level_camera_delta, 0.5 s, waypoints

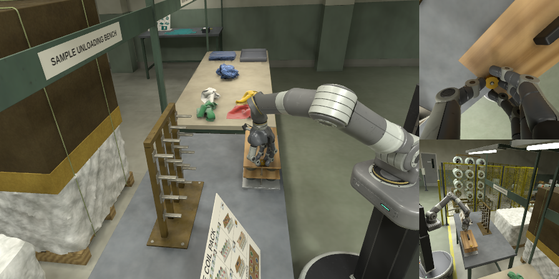R 191 747 1091, 7 100 6, 80 -9 59, 25, tips 0 -19 174, 30 8 174, 0 29 179, -30 9 174. Base. Camera 902, -3 50 87, 100 5 0

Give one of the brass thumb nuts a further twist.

R499501503500560500485t500515494i500499500m500472491r500499500 B500500500
